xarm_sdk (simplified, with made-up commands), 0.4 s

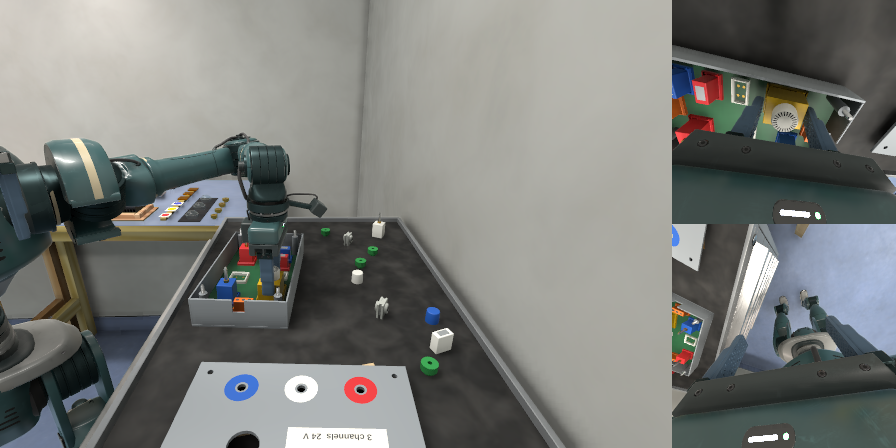R 284 52 1301, 0 0 -100, 0 -100 0, 110. L 311 419 1128, 0 0 -100, 70 -71 0, 56. Base. Camera 778 104 1457, -65 66 -37, 70 71 3
right.set_servo_cartesian([283.6, 51.6, 1300.8, -179.8, 0.0, 0.0])
right.set_gripper_position(850)
left.set_servo_cartesian([311.3, 418.6, 1127.6, 180.0, -0.2, 44.7])
left.set_gripper_position(433)
base.move(0.0, 0.0, 0.0)

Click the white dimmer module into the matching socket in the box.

right.set_servo_cartesian([283.7, 51.6, 1300.2, -179.9, 0.0, 0.0])
left.set_servo_cartesian([305.2, 452.9, 1186.9, 174.8, -3.0, 50.8])
left.set_gripper_position(302)
base.move(0.1, 0.0, 0.0)
